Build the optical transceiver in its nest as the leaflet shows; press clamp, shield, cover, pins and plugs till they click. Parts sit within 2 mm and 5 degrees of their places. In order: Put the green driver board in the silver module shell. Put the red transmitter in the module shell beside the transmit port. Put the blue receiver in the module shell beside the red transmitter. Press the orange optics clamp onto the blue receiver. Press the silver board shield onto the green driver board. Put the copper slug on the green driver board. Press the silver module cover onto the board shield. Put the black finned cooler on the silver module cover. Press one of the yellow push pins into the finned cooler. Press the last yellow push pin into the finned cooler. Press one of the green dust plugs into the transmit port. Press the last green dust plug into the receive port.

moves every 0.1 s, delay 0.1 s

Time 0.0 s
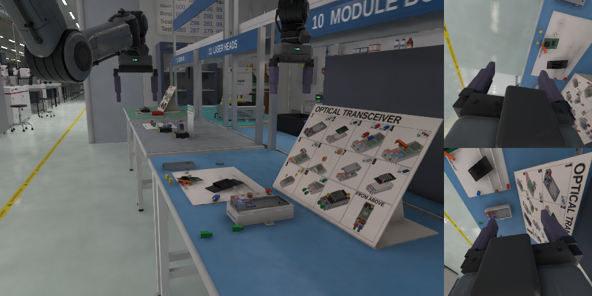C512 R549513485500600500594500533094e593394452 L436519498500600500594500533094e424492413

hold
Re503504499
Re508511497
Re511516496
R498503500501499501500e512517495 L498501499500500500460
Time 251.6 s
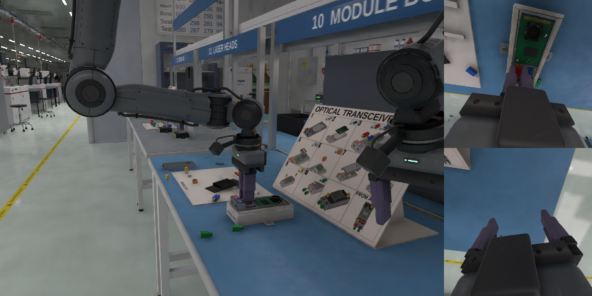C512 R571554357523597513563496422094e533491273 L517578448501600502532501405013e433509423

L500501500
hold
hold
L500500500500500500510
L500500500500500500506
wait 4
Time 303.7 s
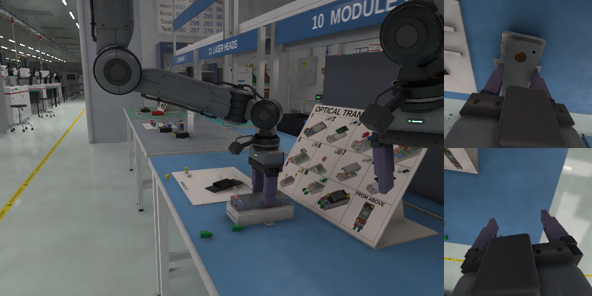C512 R571542358523597513563496423094e532479273 L527578448499600500533500406057e445498434

L500500501500500500507
hold
hold
hold
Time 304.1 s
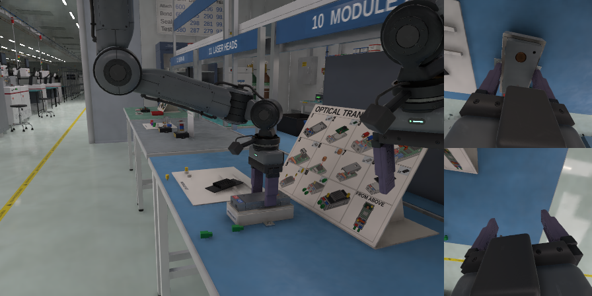C512 R571542358523597513563496422094e532479273 L527578449499600500533500406064e445498434

hold
hold
hold
L500492499
L499484502
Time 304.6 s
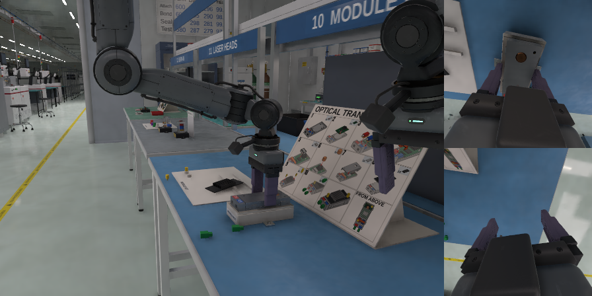C512 R571542358523597513563496422094e532479273 L527576449499600500533500406064e444498433

L492480516501498499500
L484480533501495498500
L477487547501493498500e493500493
L474495554501492497500e495499499
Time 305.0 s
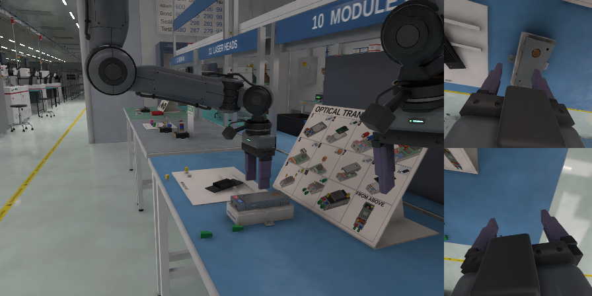C512 R571542357523597513563496422094e532479273 L521569461502600501539500408064e441498429

L472499557501490496500e496499502
L471500557501490496500e499499505
L472502557501491496500e502500510
L475505555501491497500e502499517
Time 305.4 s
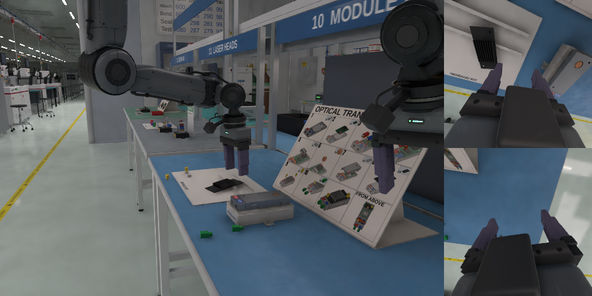C512 R571542357523597513563496422094e532479273 L508569487508600503552498414064e441498431

L479514543500493498500e497497522
L486522530500495498500e492496523
L493522514
L498515504501499499500
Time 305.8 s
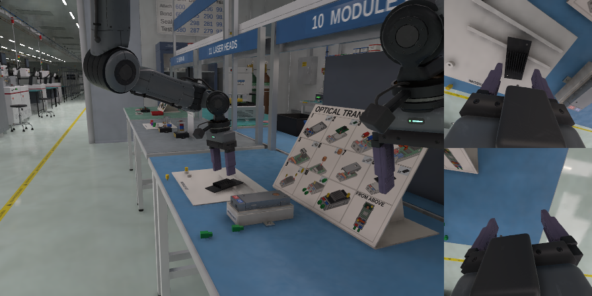C512 R571542358523597513563496422094e532479273 L501577500510599503558497419064e439497439

L500508500
hold
hold
hold
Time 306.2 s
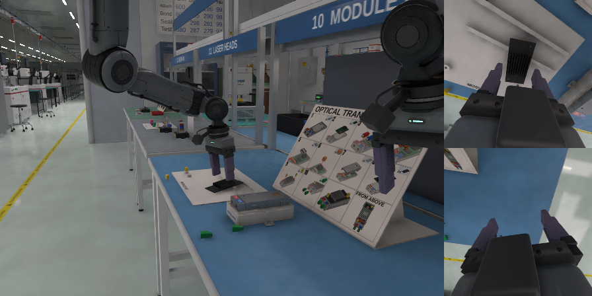C512 R571542358523597513563496422094e532479273 L501579501511599504558497419064e438497440

hold
L501504500
L501507501
L501510501499500500500
L502512501
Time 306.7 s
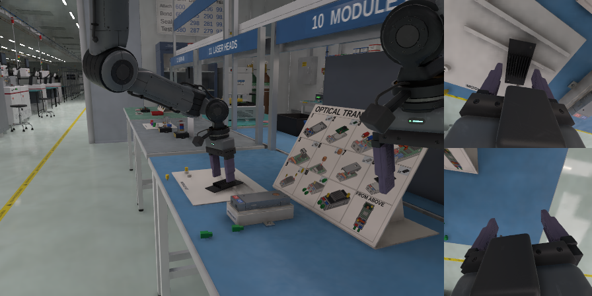C512 R571542358523597513563496422094e532479273 L502581501511599504558497419064e439496442

L502510500
L501506500
L500503500
hold
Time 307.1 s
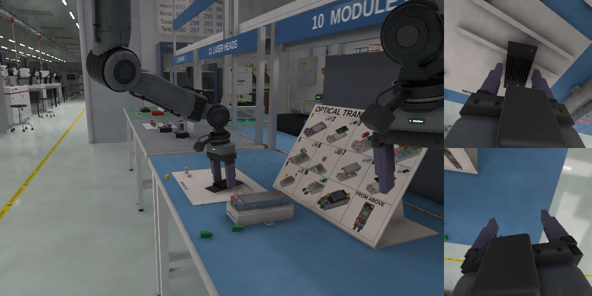C512 R571542358523597513563496422094e532479273 L502585501511599503558496419064e439496443

hold
L500500500500500500468
hold
hold
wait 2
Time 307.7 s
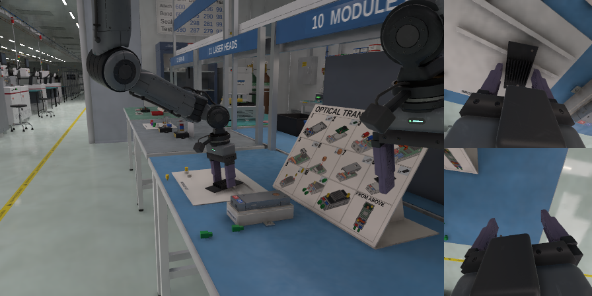C512 R571542358523597513563496422094e532479273 L502585501511599503558496419056e439496443

hold
hold
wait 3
L500492500
L501483499
